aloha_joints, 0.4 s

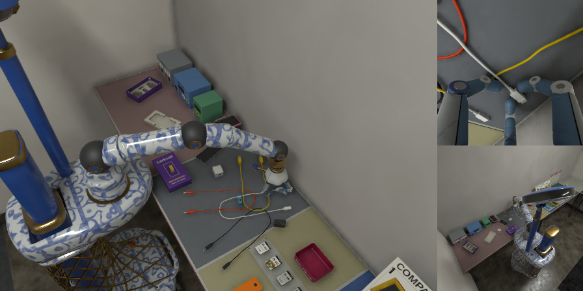R joints 25 72 3 47 -4 57 -24, 657 -264 4, 7 -4 -100, 100 4 7, 29, tips 0 -23 133, 19 11 133, -19 11 133. Torso joints 550. Base. Camera 18 -869 1180, 35 59 -73, 86 -51 0
[0.437, 1.257, 0.057, 0.813, -0.072, 0.993, -0.425, 0.20, 0.000, -0.023, 0.133, 0.019, 0.011, 0.133, -0.019, 0.011, 0.133, 0.550, 0.000, 0.000, 0.000]

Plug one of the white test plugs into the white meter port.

[0.438, 1.261, 0.057, 0.812, -0.073, 0.989, -0.425, 0.20, 0.000, -0.022, 0.133, 0.019, 0.011, 0.132, -0.019, 0.011, 0.132, 0.550, 0.000, 0.000, 0.000]
